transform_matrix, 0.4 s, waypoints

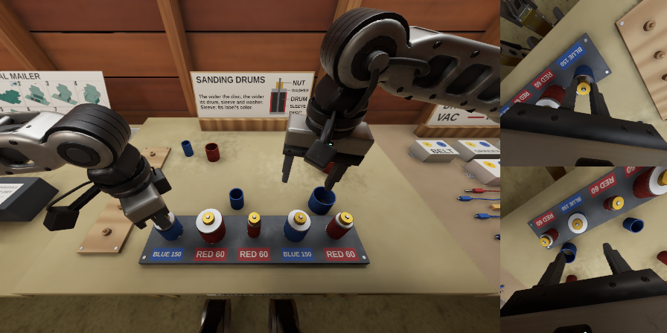R 321 -110 1013, 0 0 -100, 24 97 0, 70. L 281 187 935, 0 0 -100, 77 64 0, 23. Base. Head 0 47. Camera 119 0 1265, 68 0 -73, 0 -100 0
right matrix: -0.972 0.236 -0.002 0.321 0.236 0.972 -0.002 -0.110 0.002 -0.002 -1.000 1.013; gripper: 0.070
left matrix: -0.635 0.772 -0.003 0.281 0.772 0.635 0.000 0.187 0.002 -0.003 -1.000 0.935; gripper: 0.023
base: 0.000 0.000 0.000
head: 0.000 0.820

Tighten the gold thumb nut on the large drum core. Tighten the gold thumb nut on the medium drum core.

left matrix: -0.629 0.777 -0.002 0.282 0.777 0.629 0.000 0.187 0.001 -0.001 -1.000 0.935; gripper: 0.035
